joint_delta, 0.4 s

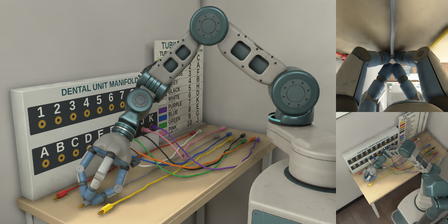R joints 48 -72 45 100 -40 9 -94, 509 269 844, 0 70 -71, -70 51 50, 8, tips 0 -16 157, 17 0 157, 0 10 153, -9 0 153. Torso joints 562. Camera -70 745 1212, 58 -79 -23, -81 -59 -1

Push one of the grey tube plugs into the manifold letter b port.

R512462448553547451563492t500523486i466500476m500475482r524500482
